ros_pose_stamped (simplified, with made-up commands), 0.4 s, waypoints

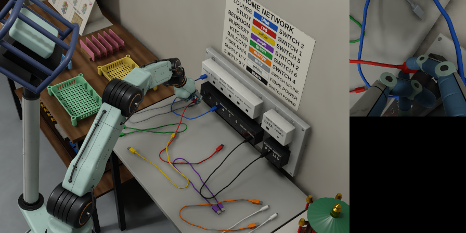R 639 261 109, 48 -3 -88, 88 -2 48, 19, tips 0 28 102, 12 -1 143, -13 1 144. Base. Camera -269 -919 1465, 40 59 -70, 83 -56 1
pose: {position: {x: 0.6392, y: 0.2609, z: 0.1091}, orientation: {x: 0.693, y: 0.677, z: 0.165, w: 0.183}}
gripper: {position: 0.0194}
thumb: {thumb_x: 0.0000, thumb_y: 0.0282, thumb_z: 0.1018}
index: {index_x: 0.0116, index_y: -0.0007, index_z: 0.1430}
middle: {middle_x: -0.0132, middle_y: 0.0006, middle_z: 0.1440}
base: {forward: 0.0000, left: 0.0000, turn_left: 0.000}

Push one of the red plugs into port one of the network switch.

pose: {position: {x: 0.6392, y: 0.2608, z: 0.1090}, orientation: {x: 0.693, y: 0.678, z: 0.164, w: 0.183}}
gripper: {position: 0.0161}
thumb: {thumb_x: 0.0000, thumb_y: 0.0281, thumb_z: 0.1024}
index: {index_x: -0.0101, index_y: -0.0026, index_z: 0.1306}
middle: {middle_x: 0.0087, middle_y: -0.0028, middle_z: 0.1312}
base: {forward: -0.0002, left: 0.0003, turn_left: 0.000}
